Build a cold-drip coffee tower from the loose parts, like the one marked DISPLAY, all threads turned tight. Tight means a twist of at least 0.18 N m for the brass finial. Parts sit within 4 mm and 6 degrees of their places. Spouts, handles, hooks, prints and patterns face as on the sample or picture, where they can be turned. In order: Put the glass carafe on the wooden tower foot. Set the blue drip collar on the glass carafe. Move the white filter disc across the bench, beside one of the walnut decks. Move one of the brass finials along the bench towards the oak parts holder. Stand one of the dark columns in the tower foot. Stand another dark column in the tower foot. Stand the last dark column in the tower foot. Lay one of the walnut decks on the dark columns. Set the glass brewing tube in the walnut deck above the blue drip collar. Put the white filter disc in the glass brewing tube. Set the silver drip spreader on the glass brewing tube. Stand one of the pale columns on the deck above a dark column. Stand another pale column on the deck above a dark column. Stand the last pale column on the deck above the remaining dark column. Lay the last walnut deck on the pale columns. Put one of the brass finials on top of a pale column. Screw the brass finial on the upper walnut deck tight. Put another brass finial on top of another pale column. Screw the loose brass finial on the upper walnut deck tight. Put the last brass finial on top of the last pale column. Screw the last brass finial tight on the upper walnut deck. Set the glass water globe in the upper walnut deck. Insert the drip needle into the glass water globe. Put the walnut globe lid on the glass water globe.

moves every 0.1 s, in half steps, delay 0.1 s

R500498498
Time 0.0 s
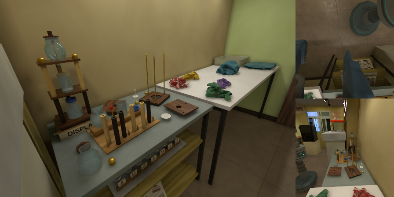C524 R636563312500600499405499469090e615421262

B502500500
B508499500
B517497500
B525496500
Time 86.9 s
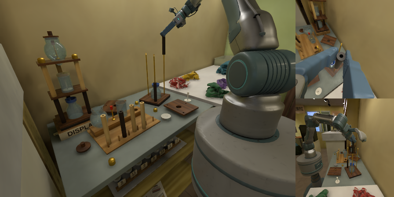C524 R522500508424564504505500600020e574450410

R500580498
R500588498
R500588498
R499588496
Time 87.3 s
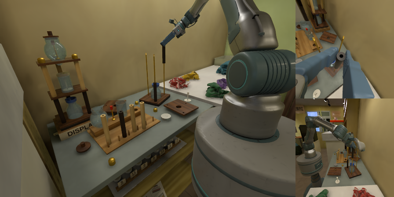C524 R522517508423564503505500600020e574452413

R499590496500500498500
R499588496
R499588496
R500586498
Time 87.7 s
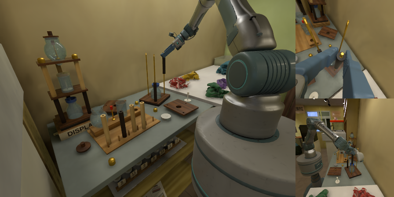C524 R522537508424564503505501600020e574457418

R500586498
R499588496
R499588496
R499584496
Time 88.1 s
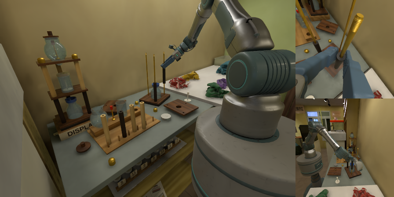C524 R522556507424565503505501600020e574464424

R500576498
R500556498
R499538496
R499524496
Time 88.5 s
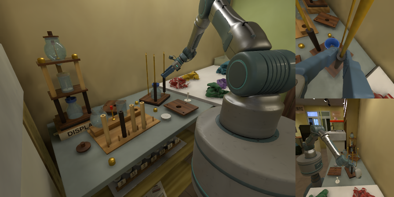C524 R522571507424564503505501600020e574472430

R499518496
R500508498
hold
hold
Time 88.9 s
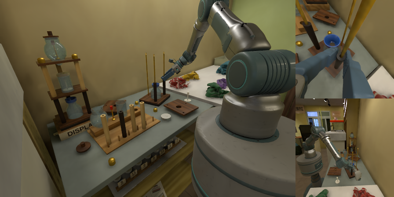C524 R522577507424565503505501600020e574474431

hold
hold
hold
R500496498
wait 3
R500498498500500500514
R500498500
hold
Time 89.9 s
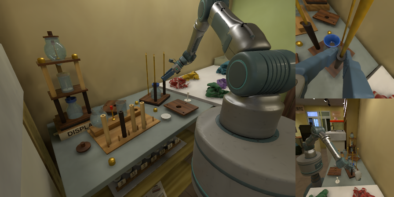C524 R522577507424564503505501600020e574474431

hold
hold
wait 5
R504492499
R515484501
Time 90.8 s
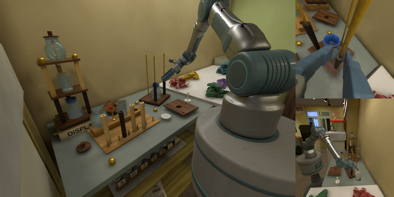C524 R522577508424564503505501600034e574475431

R531472499
R540462496
R536458495
R524460496
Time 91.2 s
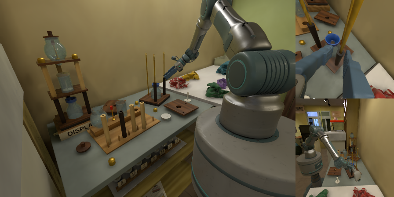C524 R528572508424564503505501600034e577472430

R509446496
R501424498
R499400496
R499386496
